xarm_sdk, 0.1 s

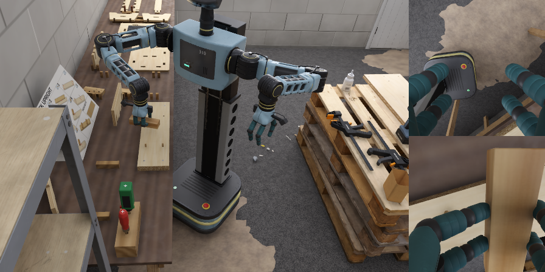R 382 -109 120, -5 -7 -100, -91 -41 8, 35, tips 18 6 124, 19 57 129, -19 57 129, -19 5 122. L 289 435 280, 0 0 -100, 99 -14 0, 54, tips 19 35 131, 19 -35 131, -19 -35 131, -19 35 131. Base. Camera 1245 798 1105, -64 -42 -65, -58 82 5
right.set_servo_cartesian([381.7, -109.5, 120.2, 175.6, -2.3, -65.7])
right.set_gripper_position(266)
right.move_thumb(18.2, 6.0, 123.9)
right.move_index(18.6, 57.0, 129.4)
right.move_middle(-18.6, 56.7, 129.4)
right.move_ring(-18.6, 5.1, 121.8)
left.set_servo_cartesian([289.2, 435.4, 280.0, 179.9, 0.0, 82.0])
left.set_gripper_position(413)
left.move_thumb(18.6, 35.4, 131.4)
left.move_index(18.6, -35.1, 131.3)
left.move_middle(-18.6, -35.1, 131.4)
left.move_ring(-18.6, 35.4, 131.3)
base.move(0.0, 0.0, 0.0)

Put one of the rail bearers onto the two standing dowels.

right.set_servo_cartesian([383.8, -68.0, 93.3, 175.1, -1.8, -55.2])
right.set_gripper_position(152)
right.move_thumb(18.1, 16.0, 117.1)
right.move_index(18.6, 42.8, 130.9)
right.move_middle(-18.6, 43.0, 131.4)
right.move_ring(-18.6, 14.3, 114.9)
left.set_servo_cartesian([289.0, 435.6, 279.9, 179.9, 0.1, 82.0])
left.set_gripper_position(416)
left.move_thumb(18.6, 35.5, 131.7)
left.move_index(18.6, -35.4, 131.3)
left.move_middle(-18.6, -35.8, 131.6)
left.move_ring(-18.6, 35.7, 131.3)
